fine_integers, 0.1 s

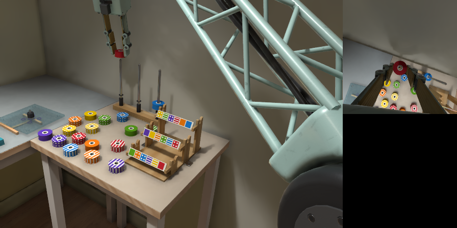R 940 -637 285, 6 -25 -97, -98 -22 0, 49. Base. Camera 100 252 596, 48 -76 -44, -83 -56 7
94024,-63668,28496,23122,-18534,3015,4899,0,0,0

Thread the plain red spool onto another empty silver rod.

94067,-63694,27906,23124,-18544,3005,4561,-3,-11,-1
